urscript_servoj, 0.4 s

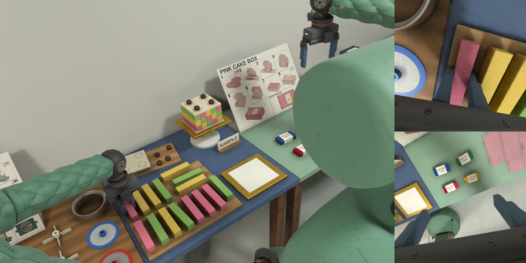R joints 103 62 -92 96 -83 98 -146, 791 -462 1143, 0 0 -100, 0 -100 0, 110. L joints 91 54 -113 103 85 -68 62, 753 326 809, 0 -1 -100, 21 -98 1, 23. Torso joints 662. Camera -81 269 1642, 79 -22 -58, -35 -93 -12
servoj([1.7975, 1.0877, -1.6003, 1.6669, -1.4535, 1.7171, -2.5554]) # right
rq_move(0) # right
servoj([1.5969, 0.9426, -1.9668, 1.8033, 1.4913, -1.1911, 1.0897]) # left
rq_move(201) # left
set_torso([0.662])

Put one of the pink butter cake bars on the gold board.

servoj([1.8004, 1.0880, -1.6026, 1.6672, -1.4523, 1.7170, -2.5554]) # right
servoj([1.6365, 0.9485, -1.9431, 1.8332, 1.5185, -1.2409, 1.1030]) # left
rq_move(202) # left
